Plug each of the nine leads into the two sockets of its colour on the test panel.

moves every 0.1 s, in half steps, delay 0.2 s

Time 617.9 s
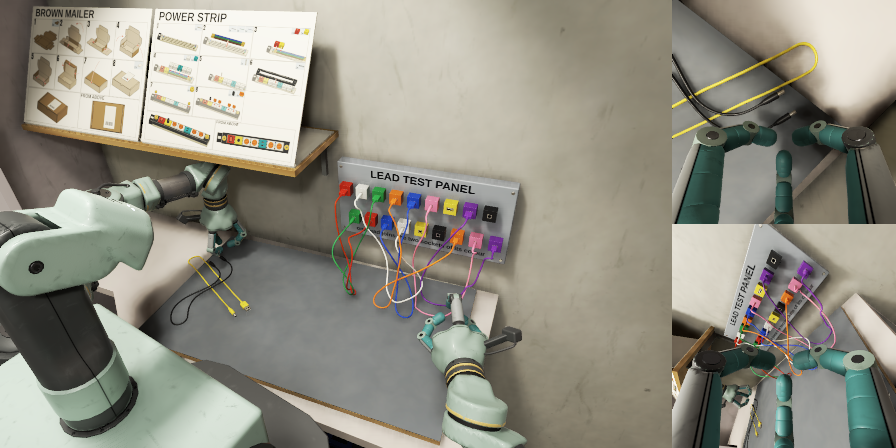C534 R545653398508512599499599488022t500481633i517509632m484510633e568651273 L414684498491599510432486572020t500518632i515491633m484491632e377615436

hold
hold
hold
hold
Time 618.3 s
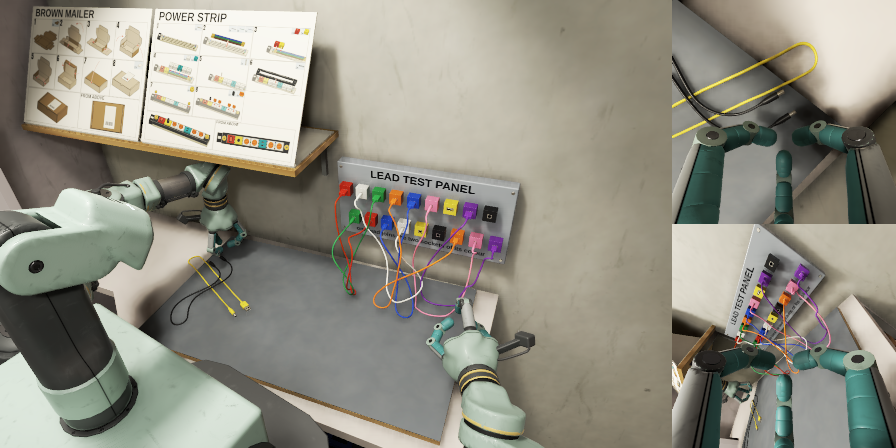C534 R548653394505512599499599488022t500481633i517509632m484510633e568648269 L414684498490599510432486572020t500518632i515491633m484491632e377615436

R498498500
R498500500
hold
hold
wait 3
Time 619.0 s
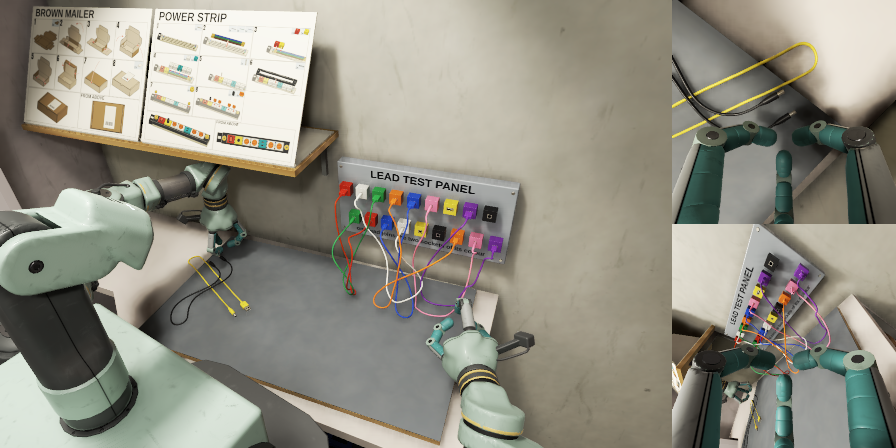C534 R548653394505512599499599488022t500481633i517509632m484510633e568649269 L414684498491599510432486572020t500518632i515491633m484491632e377615436

Re511478507
Re516464510
Re522450511
Re520452513
Re519452515
Re517454514
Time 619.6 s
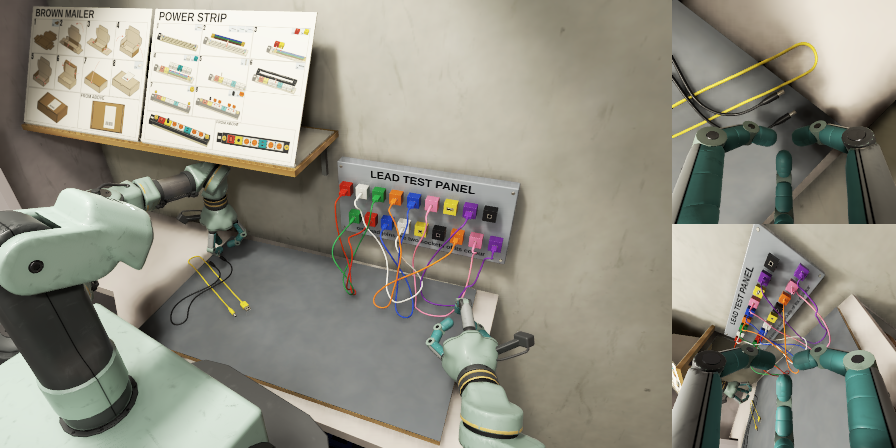C534 R548653394505512599499599488022t500481633i517509632m484510633e570644270 L414684498490599510432486572020t500518632i515491633m484491632e377615436

Re517452516
Re516452518
Re515448522
Re514452520
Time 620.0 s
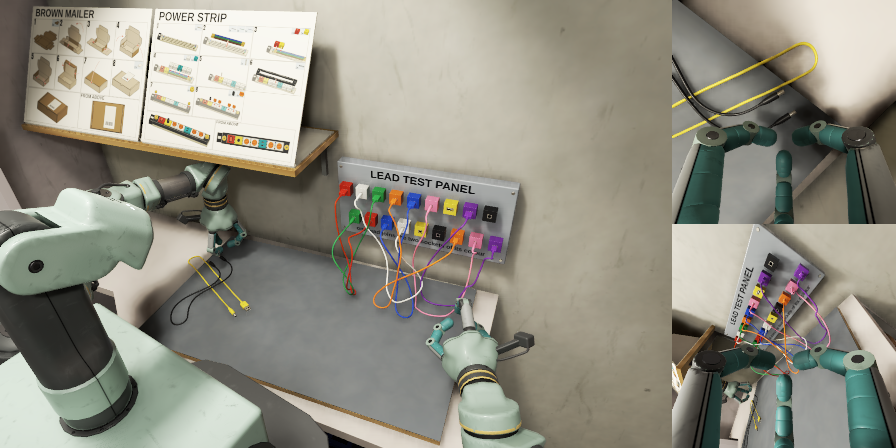C534 R548653394505512599499599488022t500481633i517509632m484510633e573637272 L414684498490599510432486572020t500518632i515491633m484491632e377615436

hold
hold
hold
hold
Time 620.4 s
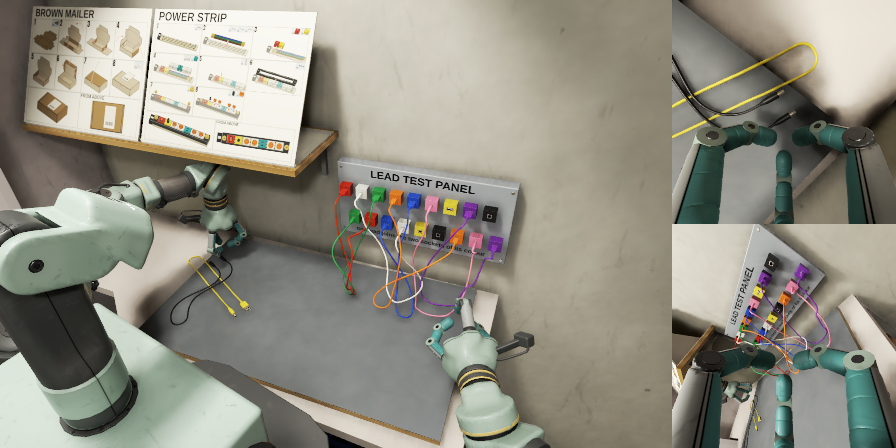C534 R548653394505512599499599488022t500481633i517509632m484510633e575629274 L414684498490599510432486572020t500518632i515491633m484491632e377615436

hold
L493508503500498500500
L486520507500496500500
L476538513500494500500
L474548515502492500500
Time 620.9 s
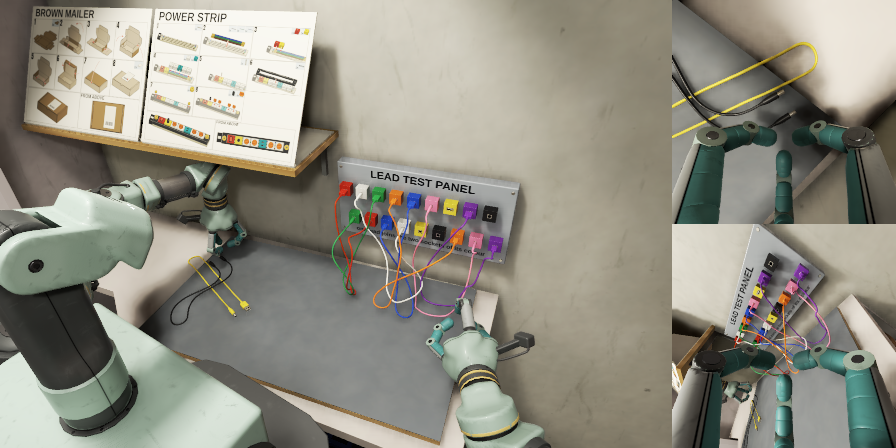C534 R548653394505512599499599488022t500481633i517509632m484510633e575629274 L413684498490599510431486572020t500518632i515491633m484491632e377615436

L477550511
L486544507
L493530503
L498518500
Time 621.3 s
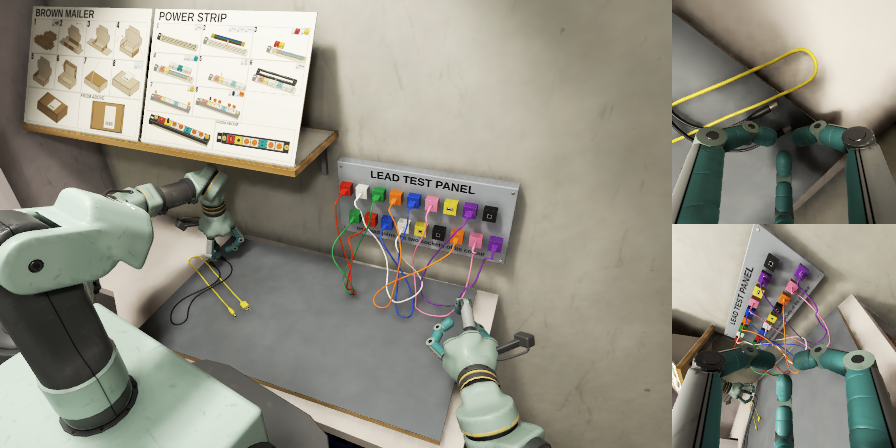C534 R548653394505512599499599488022t500481633i517509632m484510633e575629274 L410691500490599510429486569020t500518632i515491633m484491632e379619436

Lt500496500i497501500m503502500
Lt500495500i497501501m504502500
Lt500495500i497500501m504502500
Lt500496500i497500502m504502500
